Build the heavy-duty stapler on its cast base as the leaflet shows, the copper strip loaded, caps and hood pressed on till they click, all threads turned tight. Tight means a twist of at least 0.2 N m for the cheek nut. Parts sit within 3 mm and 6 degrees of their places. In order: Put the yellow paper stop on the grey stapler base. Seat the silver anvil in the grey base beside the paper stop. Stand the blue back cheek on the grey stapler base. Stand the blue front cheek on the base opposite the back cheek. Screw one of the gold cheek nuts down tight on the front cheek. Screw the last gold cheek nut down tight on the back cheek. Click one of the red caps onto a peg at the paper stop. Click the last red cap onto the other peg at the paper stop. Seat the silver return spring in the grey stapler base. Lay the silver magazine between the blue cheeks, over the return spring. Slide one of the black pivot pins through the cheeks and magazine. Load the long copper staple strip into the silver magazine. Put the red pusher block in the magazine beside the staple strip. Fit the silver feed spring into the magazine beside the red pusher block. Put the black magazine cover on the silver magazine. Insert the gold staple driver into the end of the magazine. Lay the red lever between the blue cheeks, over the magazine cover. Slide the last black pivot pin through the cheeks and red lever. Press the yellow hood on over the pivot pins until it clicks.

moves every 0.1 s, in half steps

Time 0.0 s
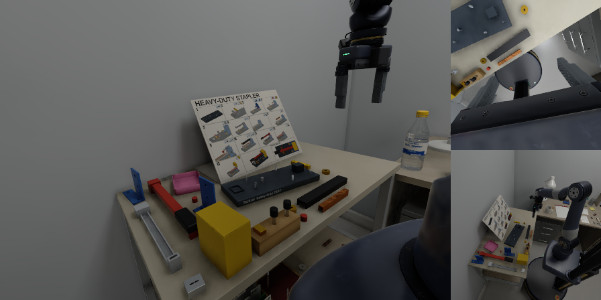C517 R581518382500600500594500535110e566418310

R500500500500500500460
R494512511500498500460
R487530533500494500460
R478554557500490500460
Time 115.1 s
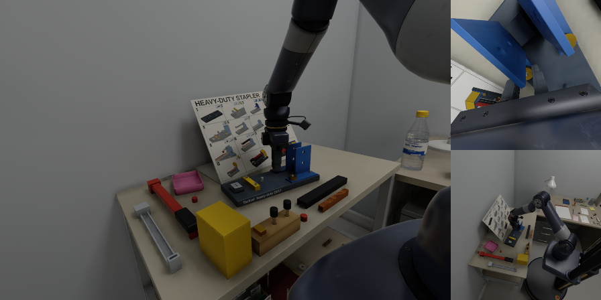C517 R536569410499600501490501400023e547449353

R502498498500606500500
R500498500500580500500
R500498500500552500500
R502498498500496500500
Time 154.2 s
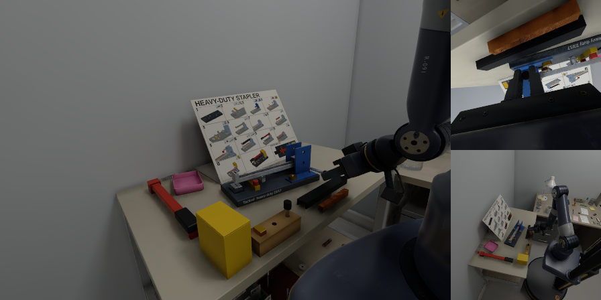C517 R564564382465559573410499457014e588444345

R488500545510508499500
R489498521
hold
hold
hold
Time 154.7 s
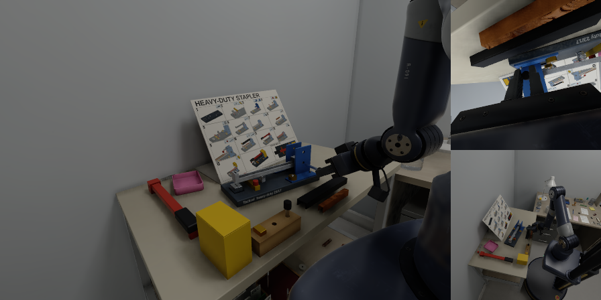C517 R562564387466557575409501458014e584446348

hold
hold
R498498498
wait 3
R498500502
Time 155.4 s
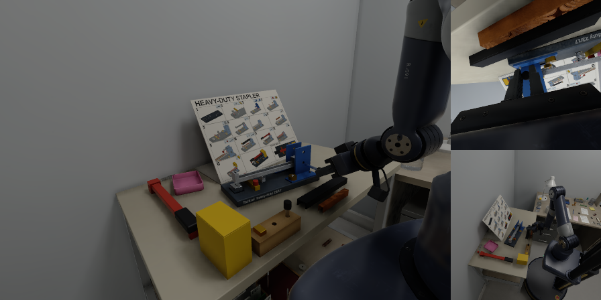C517 R562564387466557575409500458014e584446348

R495498505502500500500
R495498507
R497498508
R497498510
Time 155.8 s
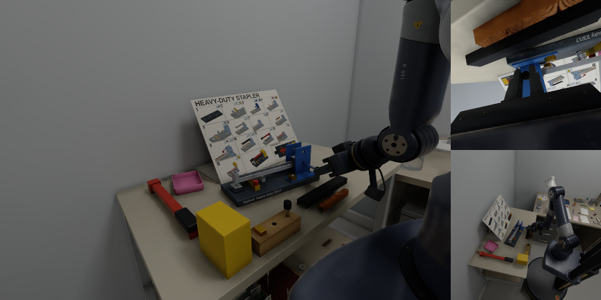C517 R561563388466557575409501458014e583446348

R495498509
R495500509
R495500507
R497500508
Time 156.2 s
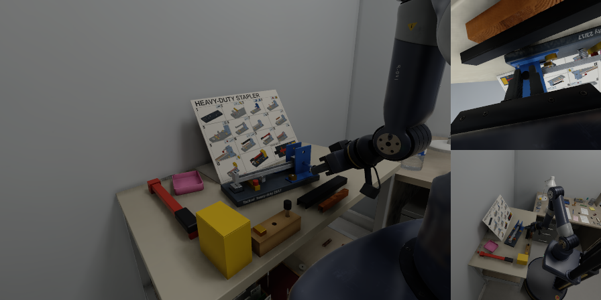C517 R560563390466556575409501458014e581446349

R497500508
R495500509
R495500509
R497500510
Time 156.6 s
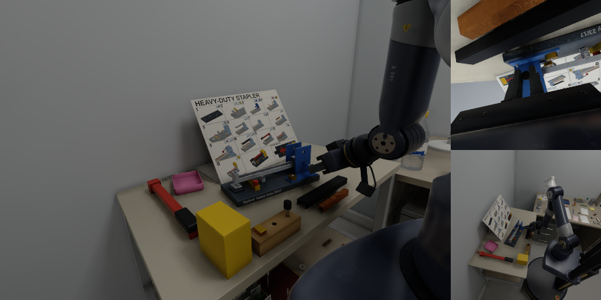C517 R559563392466556575409501458014e580446349

R497500508
R495500507
R495500509
R495500509
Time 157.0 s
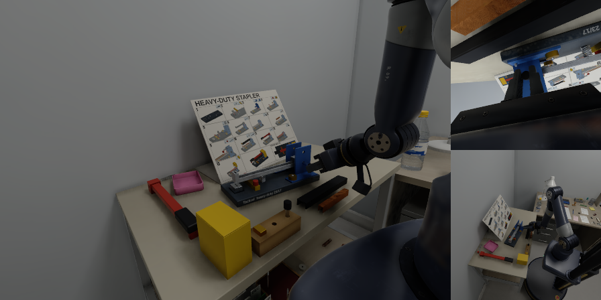C517 R558563394466556575409501458014e578446350

R497500508
R497500508
R497500510
R495500509
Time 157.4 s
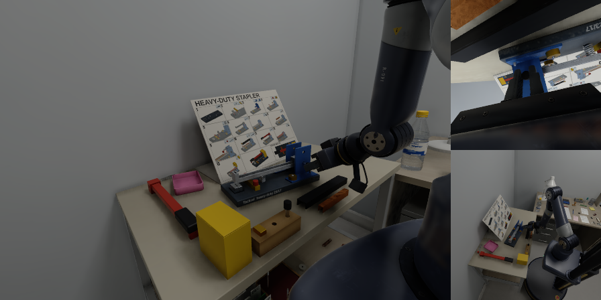C517 R558563397466556575409501458014e577446350

R495500509
R497500510
R497500508
R497500508
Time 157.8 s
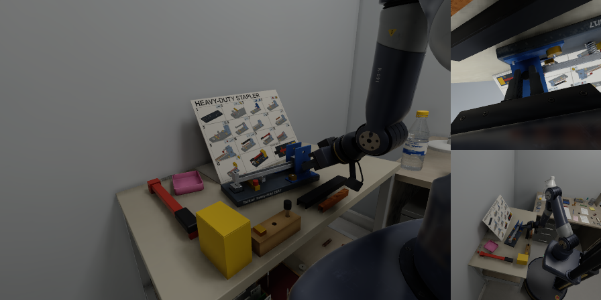C517 R556563399466556575409501458014e576446350

R495500509
R497500508
hold
hold
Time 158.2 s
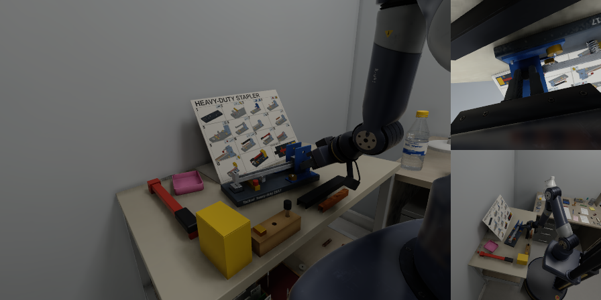C517 R556563400466556575409501458014e575446351

R500500502500502500510
R500500500500502500508
hold
hold
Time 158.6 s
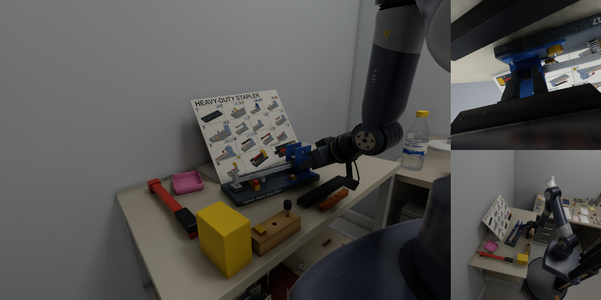C517 R556563400466556575409500459022e575446351

R504500486
R516500462500498500500
R522498445497486492504
R518496444493466479500
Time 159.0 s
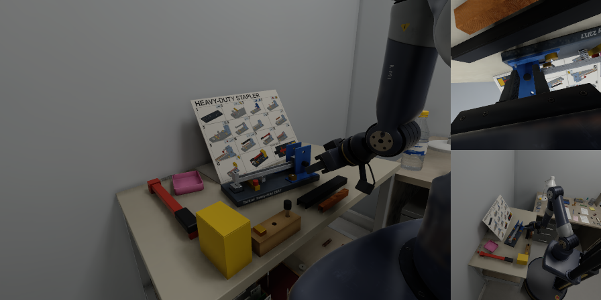C517 R559563392463559572412504452026e579445349

R507498450490450468500
R502498460491442464500
R501498468489440462500
R502498470489442460500
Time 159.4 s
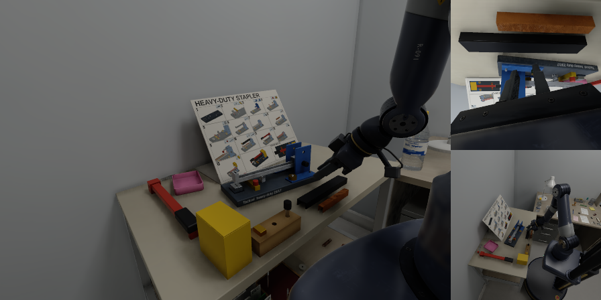C517 R560563383456575549444520420026e581437340

R502498470489442460500
R504496470489440462500
R506496471489440462500
R506498471489442462500
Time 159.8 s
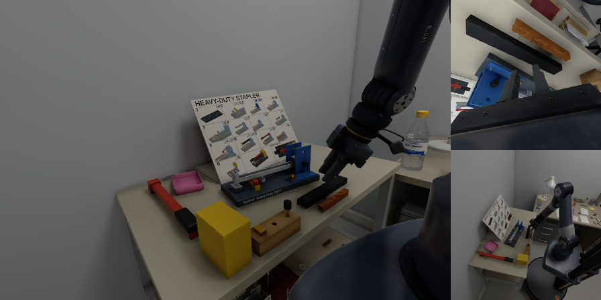C517 R561563377465590525490523403026e575431334

R506498471489440462500
R508496469489440460500
R510496471489442460500
R512496473489442462500
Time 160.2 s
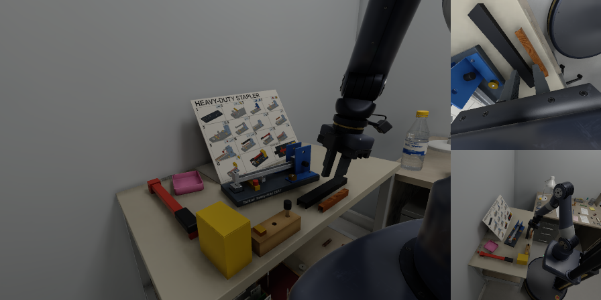C517 R562562371486599506538511408026e567428332

R511506477490450468500
R506528485493468479500
R503536490496484487500
R503520496499494496500
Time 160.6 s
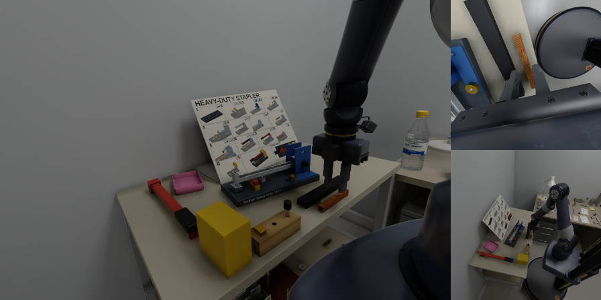C517 R564567368500600500557500418026e562430335

hold
R500498498
hold
R500506498
R502522498
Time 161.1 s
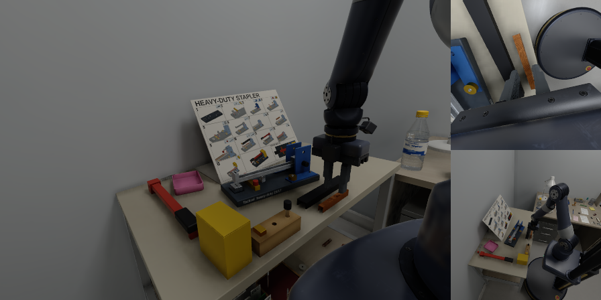C517 R564568368500600501558501418026e562431336

R502532498
R500532498
R500524498
hold
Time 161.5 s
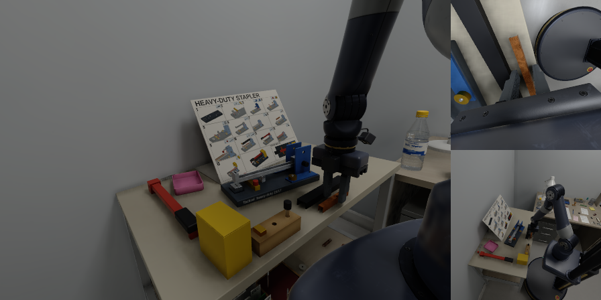C517 R564574368500600500557501418026e563436342

R500502500500500500497
hold
R500498498500500500497
hold
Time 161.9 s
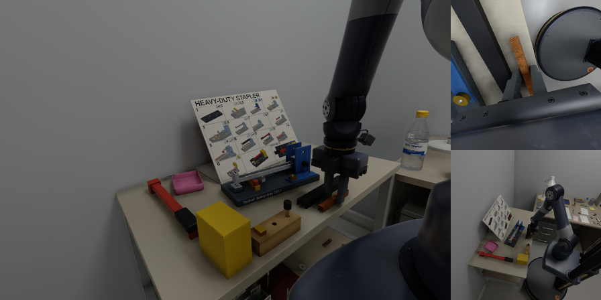C517 R564575368500600500557500418020e563436342

R500500498500500500497
R500500500
R500500500500500500497
hold
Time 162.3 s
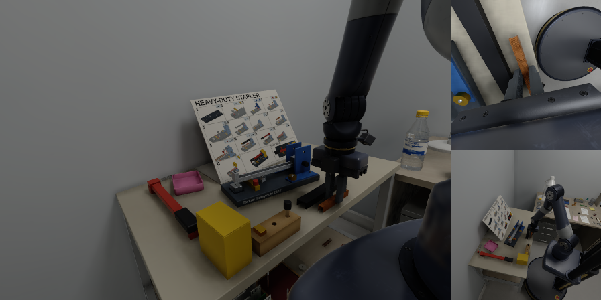C517 R564575368500600500557500418014e563436342

R500498498500500500497
hold
R502500500500500500497
R502500500
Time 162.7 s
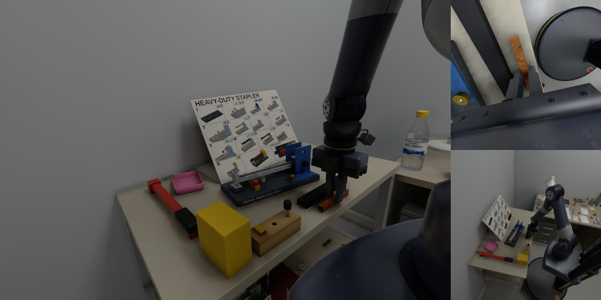C517 R564575368500600500557500418012e563436342

R498488500
R494462501
R476440511500502500500
R446430527500506500500
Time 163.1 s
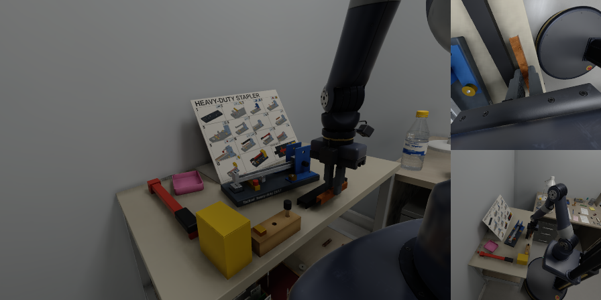C517 R561567369500600500557500418012e561431336

R420430537500510500500
R407432543500512500500
R402442549500512500500
R396456552500512500500
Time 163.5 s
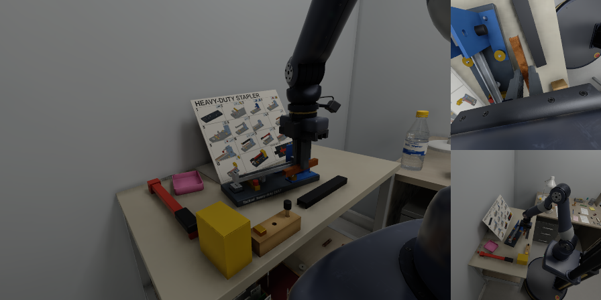C517 R542553378501600500550500413012e551427329

R394470552500512502500
R396484550500512502500
R415504543500510502500
R450526523
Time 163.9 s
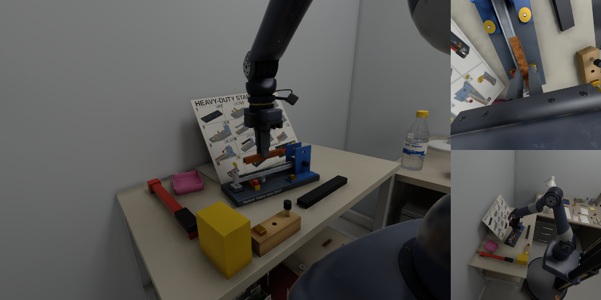C517 R520549389500600500542500409012e541431333

R480532509502502500500
R498518502
hold
R502498498500500502500
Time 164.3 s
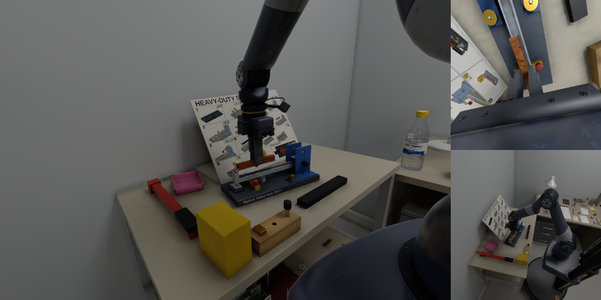C517 R518554390501600501541500409012e539434336

hold
hold
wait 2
R504498499
hold
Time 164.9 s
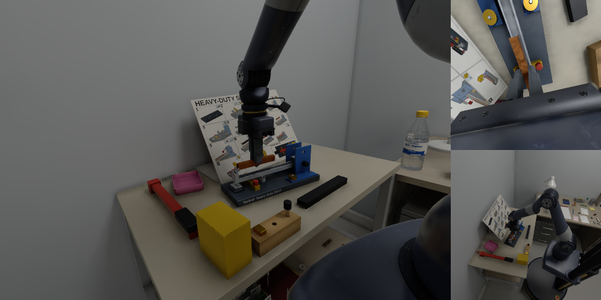C517 R518554390500600500541500409012e539434336

hold
hold
R500502498
R500506498
R500508498
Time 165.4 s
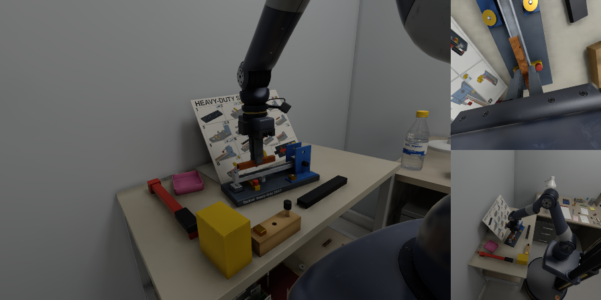C517 R518554390500600500541500409012e539434336

R500510498
R500510498
R502508500
R502508500
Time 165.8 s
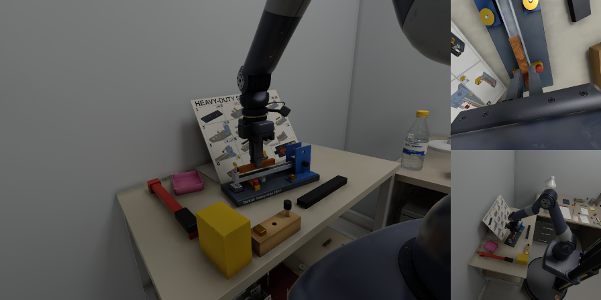C517 R518557390500600500541500409012e538435337

R500508498
R500508498
R500508498
R502510498
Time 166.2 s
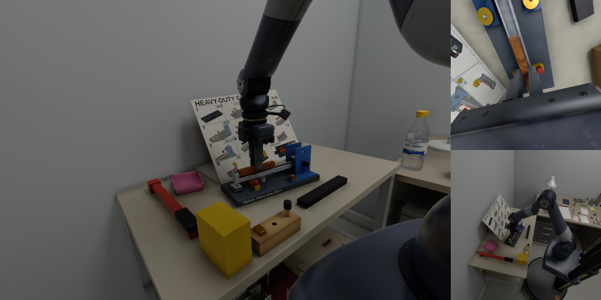C517 R517559390500600500541500409012e538436339

R500510498
R500508498
R500508498
R502506498
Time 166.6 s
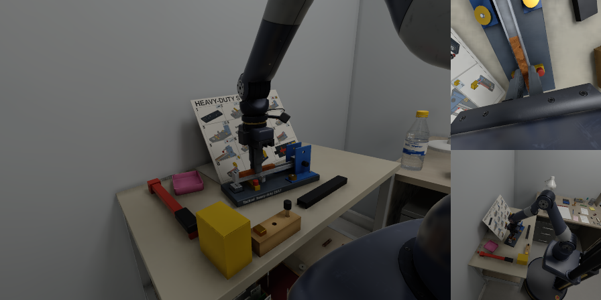C517 R517561390500600500541500409012e537437340

hold
R502500500
hold
hold
R500500498500500500508
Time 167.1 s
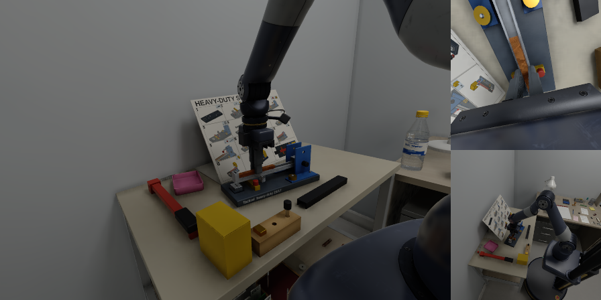C517 R517561390500600500541500409012e537438340

hold
hold
hold
R500486500
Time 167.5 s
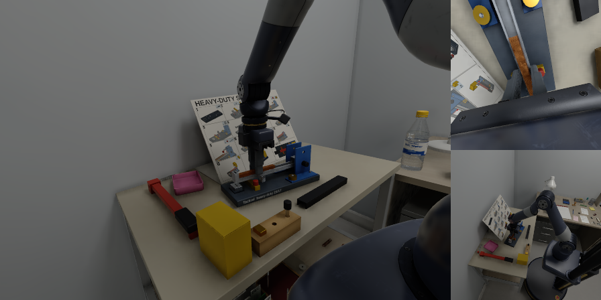C517 R517561390500600500541500409020e537438340

R496462501502498502500
R473454506504494503500
R429468518507484505503
R393488529509476509500
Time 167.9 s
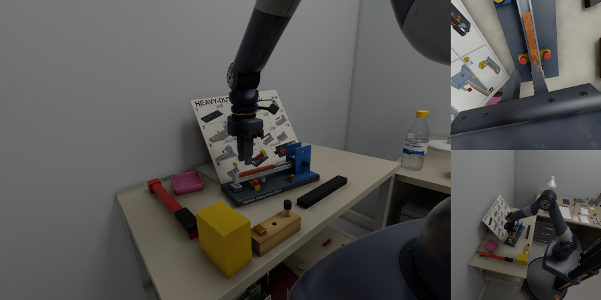C517 R510554392498600503547504412023e535435337

R378502531511474510500
R376510533513474510500
R376512533512474512500
R376512533510472512500
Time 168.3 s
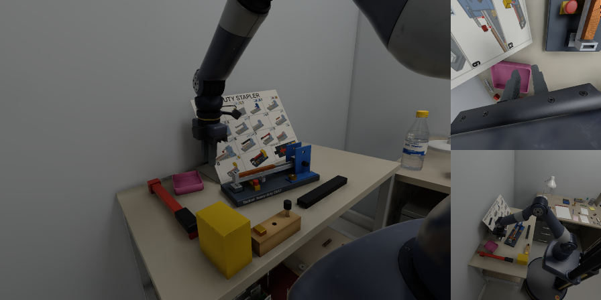C517 R479556400488599511564516425023e524443339

R376512531512472512500
R376512531512474512500
R376512533512474512500
R378514533512472512500
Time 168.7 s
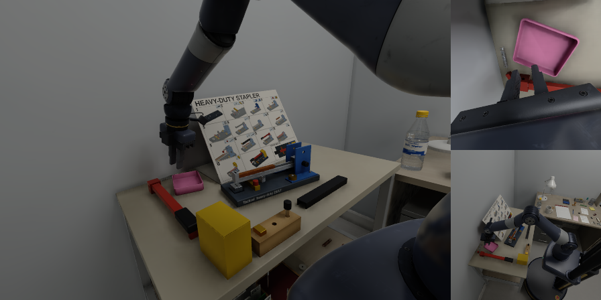C517 R452559407478596515576527441023e512456342

R381516530512474512500
R402522524509478509500
R443534514505486507500
R479534507
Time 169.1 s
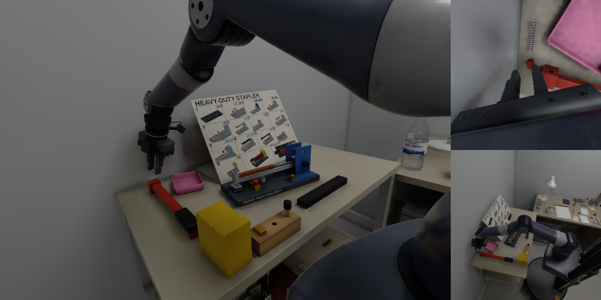C517 R435564411471594517582533453023e503472345

R496518501
R500504500502500502500
hold
hold
hold
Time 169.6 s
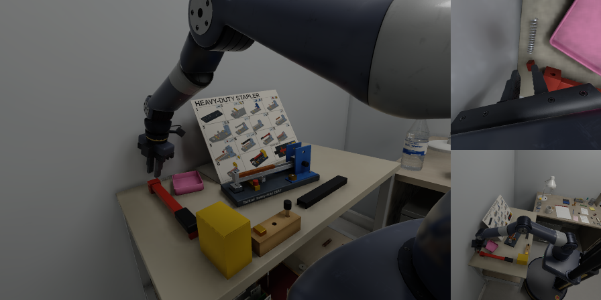C517 R434567412470594517582535454023e502474346

R504512499
R502528498
R502534498
R502526498
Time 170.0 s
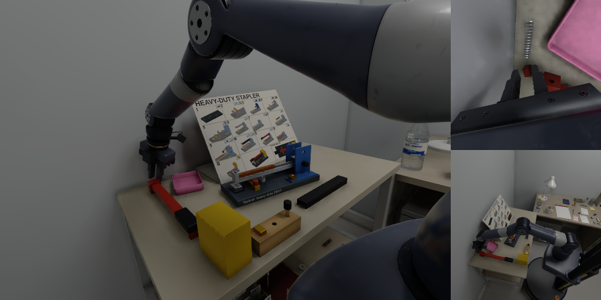C517 R434573412470594517582535454023e501477347

R502514498
R502502498500502500477
hold
hold
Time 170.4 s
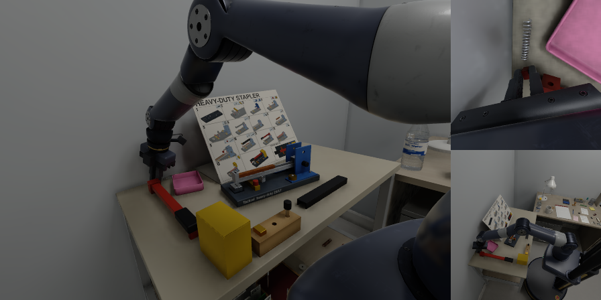C517 R434574412470594517581535453013e501478347

hold
R504498499
R504478499
R508448499
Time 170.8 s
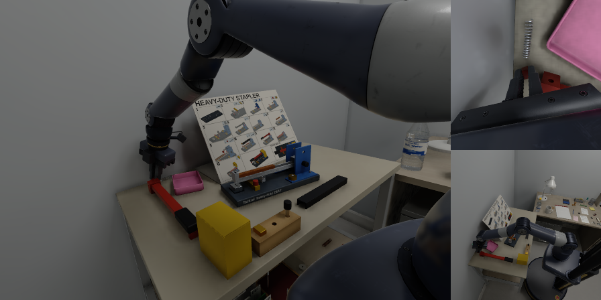C517 R434572412470594517581534453011e502476346

R521420497500502500500
R539412493498506498500
R568422491495512495500
R595440487493516493500
